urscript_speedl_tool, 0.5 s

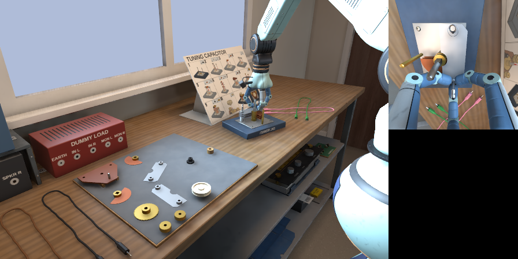R 247 369 1025, 0 100 0, -3 0 100, 9, tips 0 -12 131, 11 6 131, -11 6 132. Base. Camera 1234, -1 40 91, 100 3 0

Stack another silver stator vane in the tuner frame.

speedl(in_tool([0.000, 0.000, -0.001, 0.00, 0.00, 0.00]), a=5)
rq_move(222)
set_thumb([0.000, -0.026, 0.012])
set_index([0.031, 0.017, 0.018])
set_middle([-0.035, 0.022, 0.024])
set_base([0.000, 0.000, 0.000])
